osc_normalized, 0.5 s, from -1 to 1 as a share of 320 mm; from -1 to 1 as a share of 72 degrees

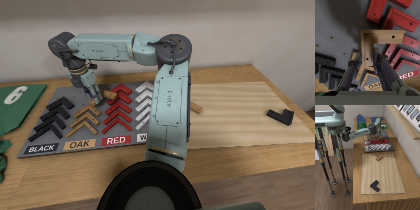R 686 232 89, -1 -1 -100, -44 -90 1, 29. Base. Head -8 50. Camera 232 -11 526, 64 -9 -77, -14 -99 0

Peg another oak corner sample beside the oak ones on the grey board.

[0.069, 0.215, -0.063, -0.001, -0.001, -0.234, 0.64, 0.000, 0.000, 0.000, 0.000, 0.000]
